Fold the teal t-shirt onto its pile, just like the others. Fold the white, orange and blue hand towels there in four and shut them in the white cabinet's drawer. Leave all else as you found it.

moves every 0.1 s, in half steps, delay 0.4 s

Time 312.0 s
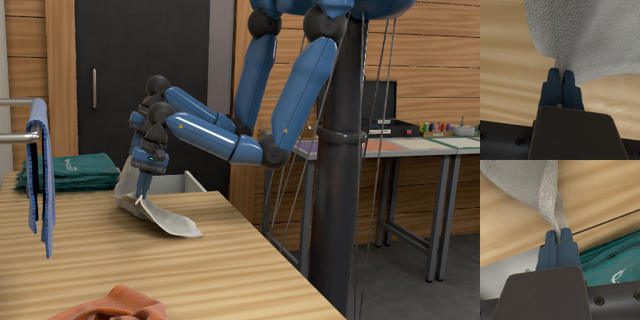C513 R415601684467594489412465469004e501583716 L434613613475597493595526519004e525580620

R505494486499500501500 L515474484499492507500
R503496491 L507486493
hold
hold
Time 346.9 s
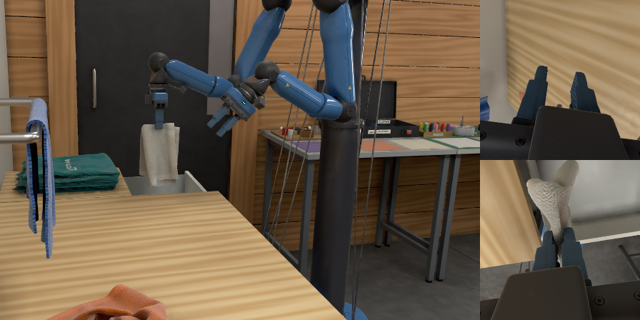C513 R426589742500600500467500594010e496552775 L481572649436573478569568524029e584558700

hold
hold
hold
hold
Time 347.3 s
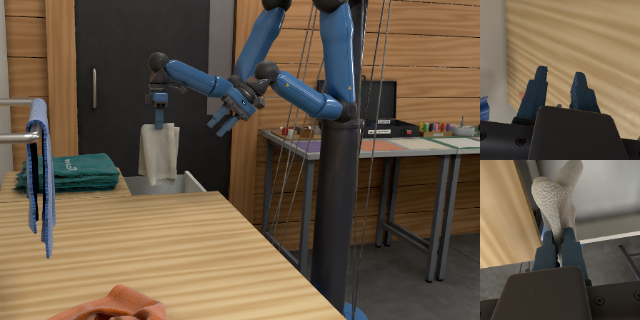C513 R426589741500600500467500594010e496552775 L481572649436573478569568524029e584558700

hold
hold
hold
hold
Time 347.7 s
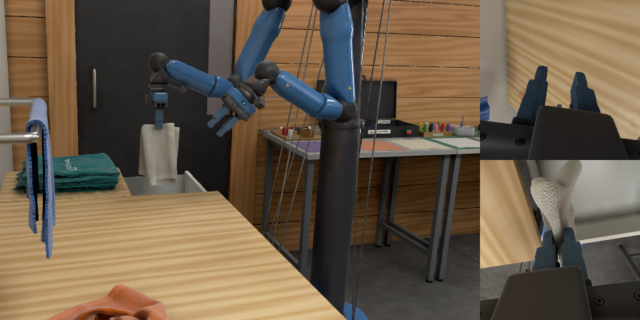C513 R426589742500600500467500594010e496552775 L481572649436573478569568524029e584558700

hold
hold
hold
hold
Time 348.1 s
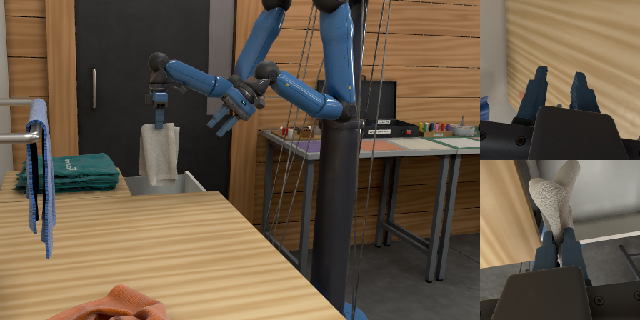C513 R426589742500600500467500594010e496552775 L481572649436573478569568524029e584558700

hold
hold
hold
hold
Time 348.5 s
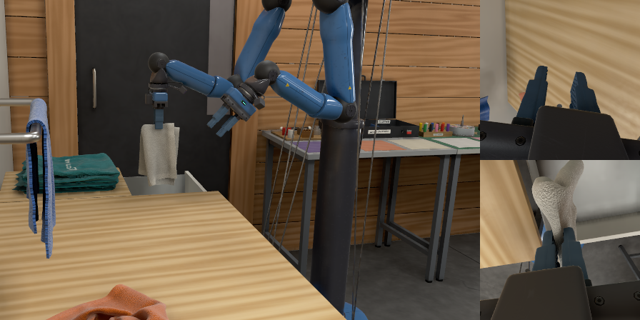C513 R426589742500600500467500594010e496552775 L481572649436573478569568524029e584558700

hold
hold
hold
hold
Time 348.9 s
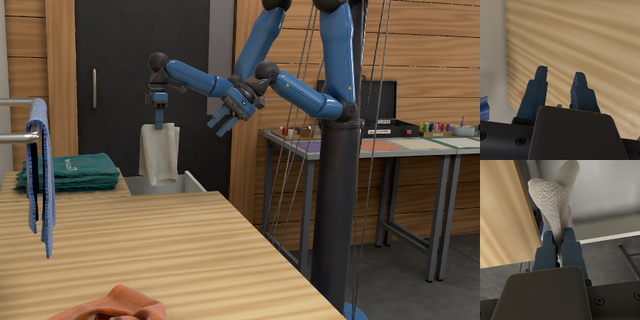C513 R426589742500600500467500594010e496552775 L481572649436573478569568524029e584558700

hold
hold
hold
hold
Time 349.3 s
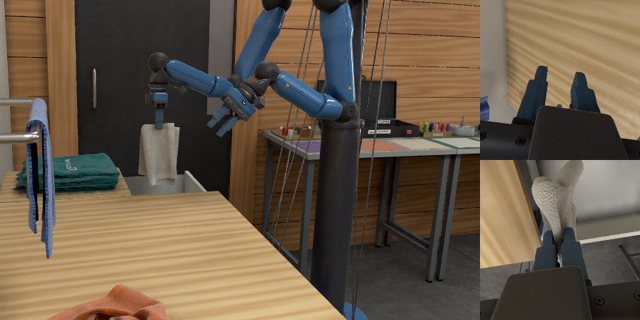C513 R426589742500600500467500594010e496552775 L481572649436573478569568524029e584558700

hold
hold
hold
hold
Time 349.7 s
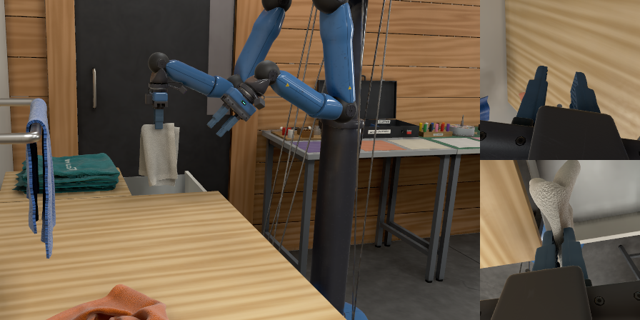C513 R426589742500600500467500594010e496552775 L481572649436573478569568524029e584558700

hold
hold
hold
hold
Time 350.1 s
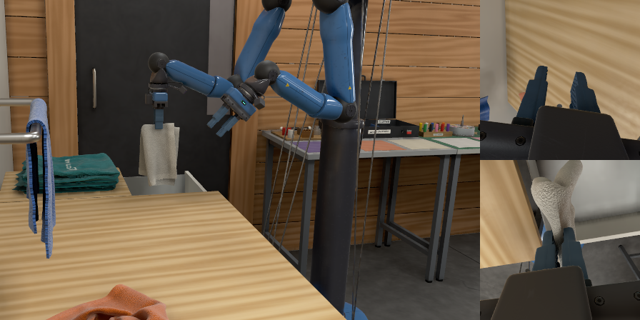C513 R426589742500600500467500594010e496552775 L481572649436573478569568524029e584558700

hold
R496500507
R492500517
R490498521
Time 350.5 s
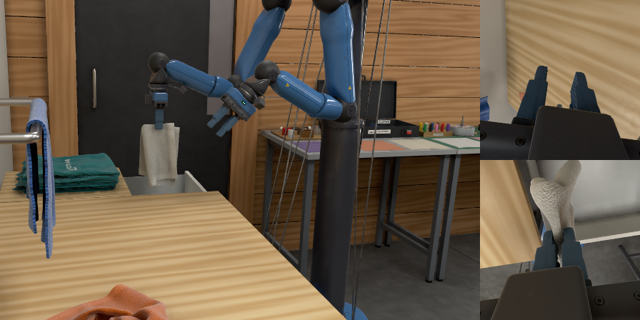C513 R426589742500600500467500594010e496552775 L481572649436573478569568524029e584558700

R489498520
R489500520
R492500517501498501500
R496498510
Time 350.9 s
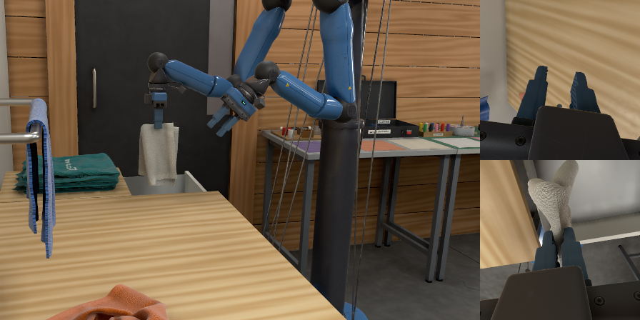C513 R425589744500600500467501594010e495552776 L481572649436573478569568524029e584558700

hold
hold
hold
R500500500
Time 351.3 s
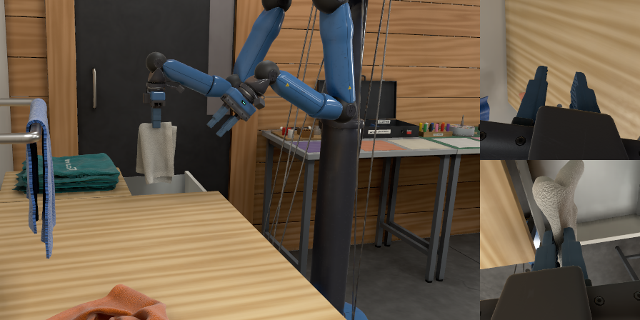C513 R423589748500600500467500594010e495552777 L481572649436573478569568524029e584558700

R500504500 L500504500
R500514500e499514499 L500514500e500514500
R500526500e499528499 L500526500e500530500
R500536500e499538499 L500536500e500538500
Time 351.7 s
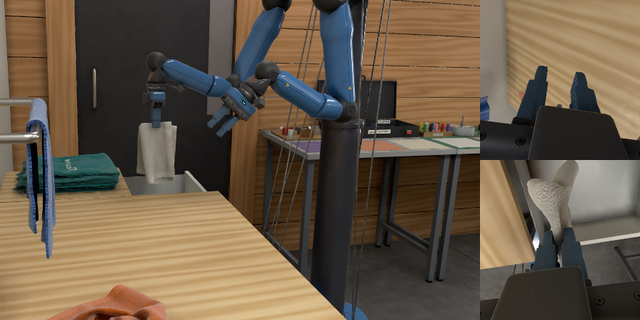C513 R423589748500600500466500594010e495552777 L481572649436573478569568524029e584558700

R500544500e500540500 L500546500e501538501
R500550500e501540501 L500550500e504540501
R500544500e500540500 L501544501e501540501
R501538501e500540500 L501538501e500540500
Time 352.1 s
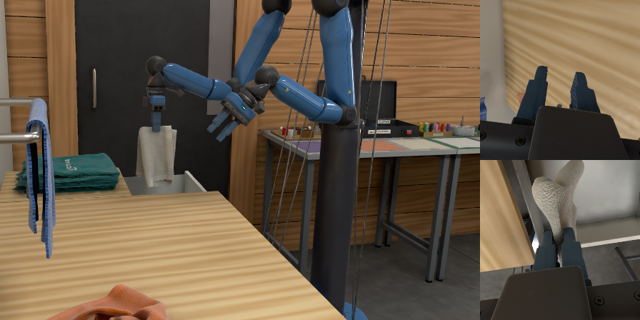C513 R423595748500600500466500594010e495558777 L481578649436573478569568524029e584563700

R501536501e500540500 L500538500e500540500
R500538500e499540499 L500540500e500540500
R500540500e499540499 L500540500e500540500
R500540500e499540499 L500538500e500540500
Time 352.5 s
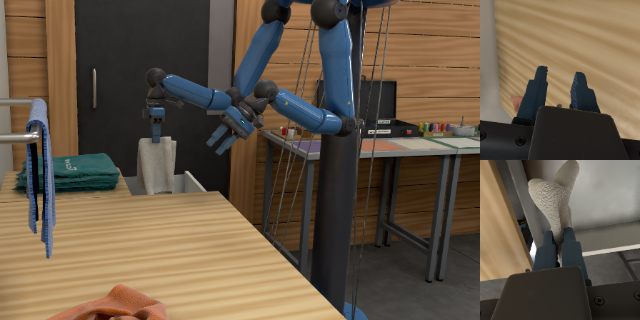C513 R423605748500600500466500594010e495567777 L481588649436573478569568524029e584572700

R501538499e500540500 L501538499e500540500
R501536499e499540499 L501536499e500540500
R500536500e499540499 L501538501e500540500
R500538500e497540500 L501540501e500540500
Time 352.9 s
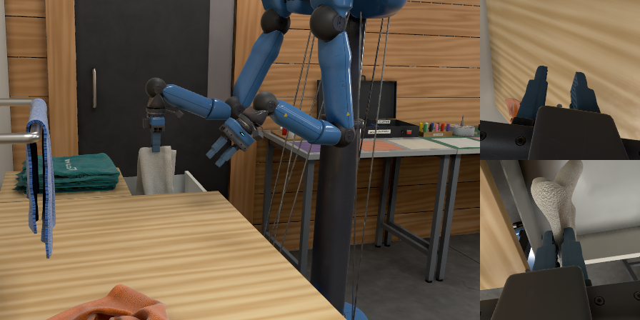C513 R423615748500600500466500594010e495576777 L481597649436573478569568524029e584581700

R501540501e500540500 L500540500e500540500
R501536501e500538500 L500536500e499540499
R500526500e496538499 L500526500e494540497
R500514500e496524499 L500514500e494528497
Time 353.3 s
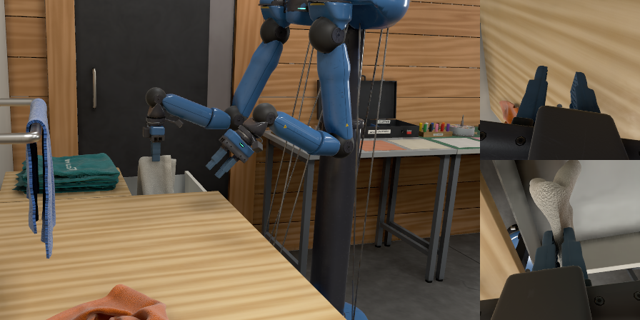C513 R423623748500600500466500594010e495585777 L481606649436573478569568524029e584590700

hold
hold
hold
hold
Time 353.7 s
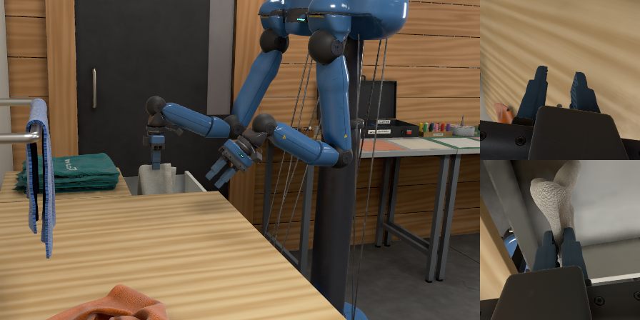C513 R423629748500600500466500594010e495592777 L481612649436573478569568524029e583598700

hold
hold
hold
hold
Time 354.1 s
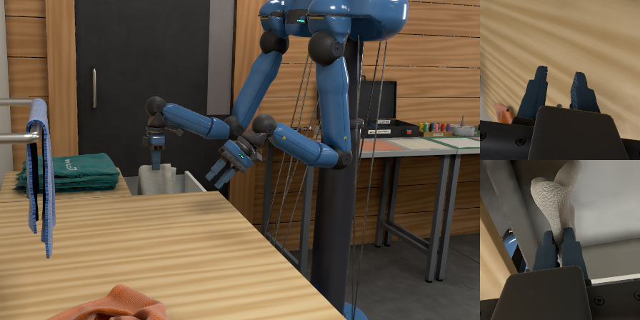C513 R423629748500600500466500594010e495592777 L481612649436573478569568524029e583598700

hold
hold
hold
hold
R503504494
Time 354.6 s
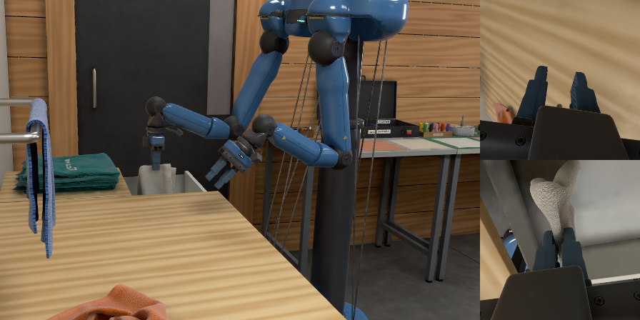C513 R423629748500600500466500594010e495592777 L481612649436573478569568524029e583598700

R505508486
R510512479
R511516477
R510520479499500499500
R507524484
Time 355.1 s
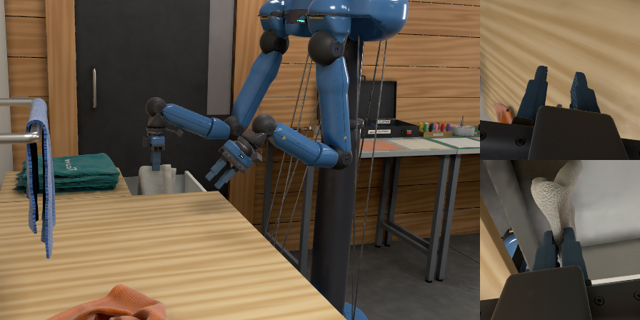C513 R424630747500600500466500594010e495592776 L481612649436573478569568524029e583598700

R500526506499500499500
R493528524496500499500
R488530536
R488528541496500499500
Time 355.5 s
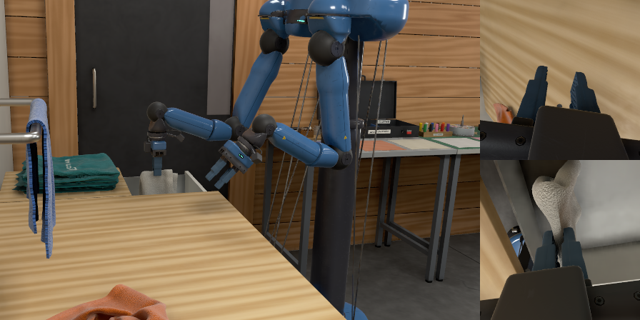C513 R426635742500600500467500594010e496593775 L481612649436573478569568524029e583598700

R486526540494500497500
R486526540493500499500
R485526541494500500500
R486528540496500499500
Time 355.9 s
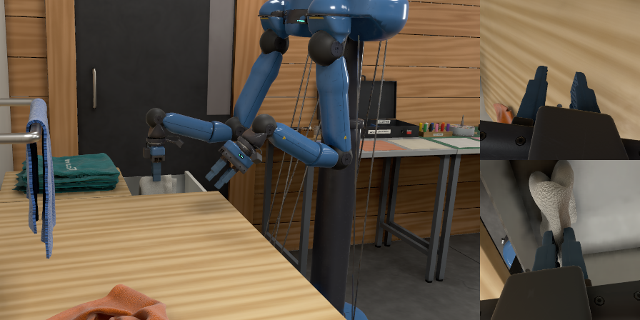C513 R423641749502600497467504594010e497593779 L481612649436573478569568524029e583598700

R488528538494500497500
R486530537493500499500
R486532537493500499500
R488532536493500499500
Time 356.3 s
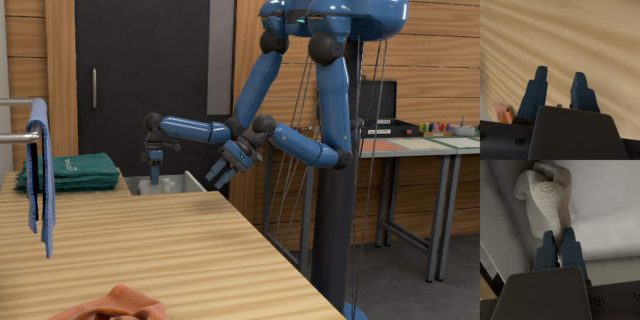C513 R421647757503600492467508594010e496594781 L481612649436573478569568524029e583598700

R489532534493500499500
R488532536494500497500
R489534534493500496500
R489536531491500497500
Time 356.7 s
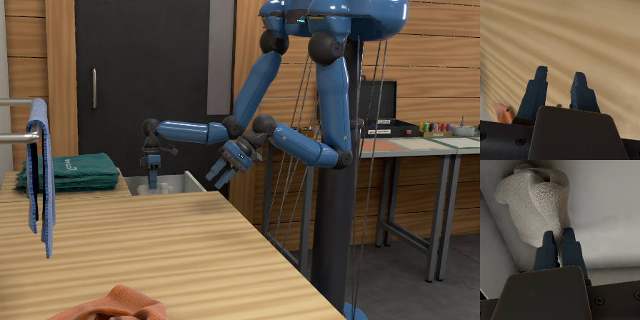C513 R417655766505599486467515593010e493593786 L481612649436573478569568524029e583598700

R489536531493500499500
R488536533493500499500
R489538531493500499500
R489536531496500499500
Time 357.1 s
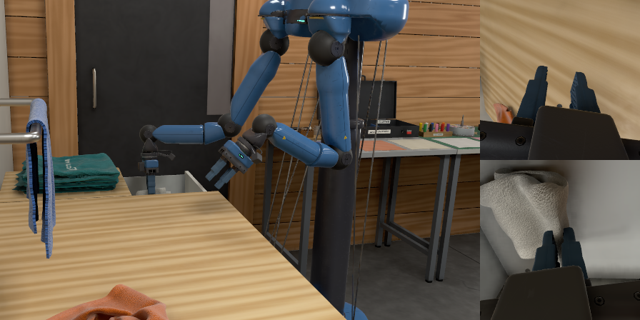C513 R415662773507598481468520592010e490591788 L481612649436573478569568524029e583598700

R491536530499500499500
R491534527497500500500
R492530523497500500500
R493526518
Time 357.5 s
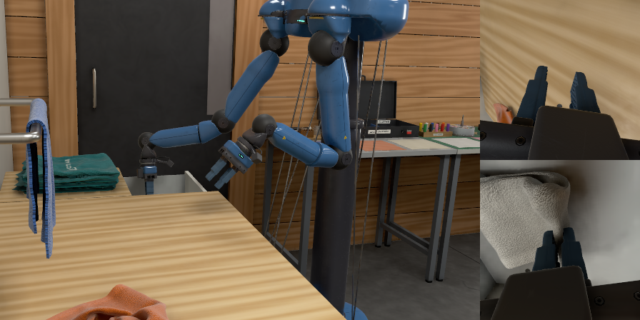C513 R412671781509597476468526591010e482587792 L481612649436573478569568524029e583598700

R493520516500500500500
R497514511
R499508507
hold
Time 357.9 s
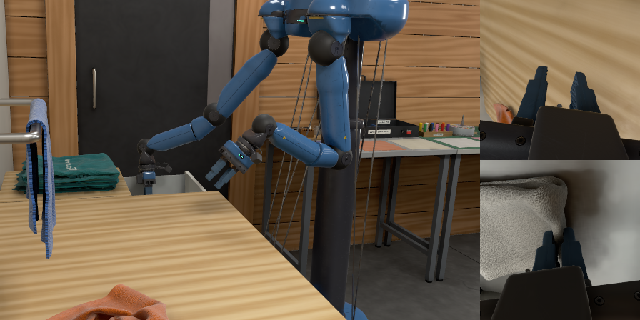C513 R410678786509596474468528591010e473580796 L481612649436573478569568524029e583598700

hold
hold
R503494494500500500500
R505482489499500499500
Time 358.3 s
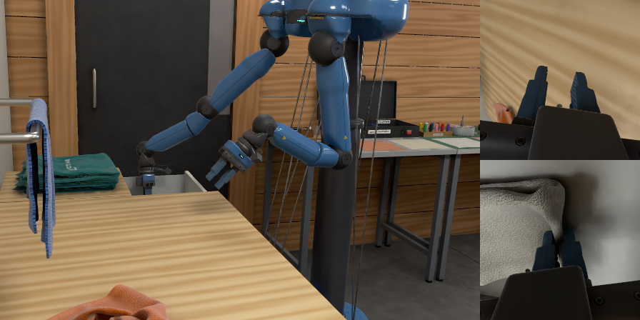C513 R410680787509596474468528591010e468576797 L481612649436573478569568524029e583598700

R507470484
R508458480496500499500
R511448474494500497500
R512444470494500497500
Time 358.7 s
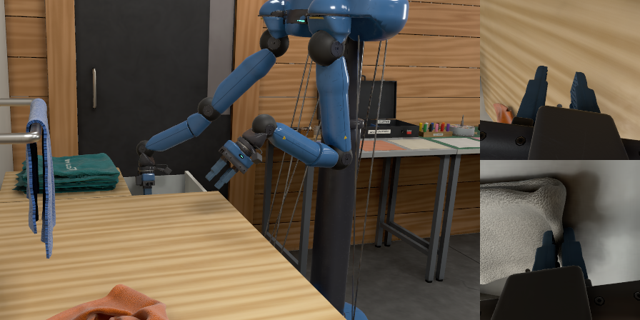C513 R410678786510596473468529590010e472580796 L481612649436573478569568524029e583598700

R512442467491500497500
R512444467491500497500
R514444466491500497500
R514446463491498497500
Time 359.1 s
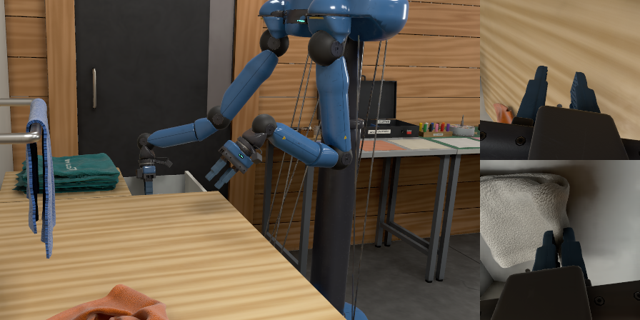C513 R412668781511595470469531590009e481587794 L481612649436573478569568524029e583598700

R514446463493498496500
R514448463493500496500
R514450460491500497500
R515452459491500497500
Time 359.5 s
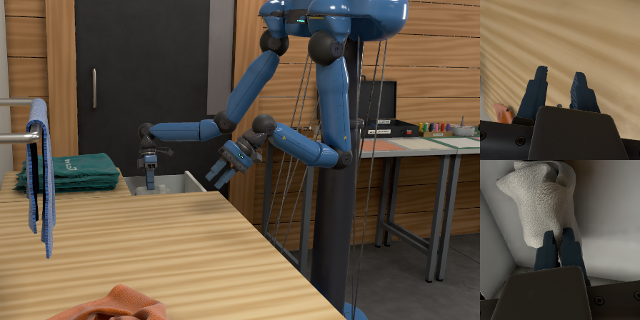C513 R415655774512593465469537587009e487590792 L481612649436573478569568524029e583598700

R516456457491500497500
R516460452493500496500
R516464449494500497500
R518468447494500497500
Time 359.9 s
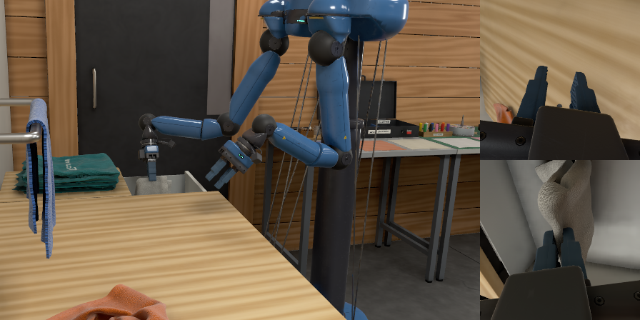C513 R418644765514591460470542585009e490591790 L481612649436573478569568524029e583598700

R520476445491500497500
R520484445493500499500
R520492447494500497500
R518494453494500497500
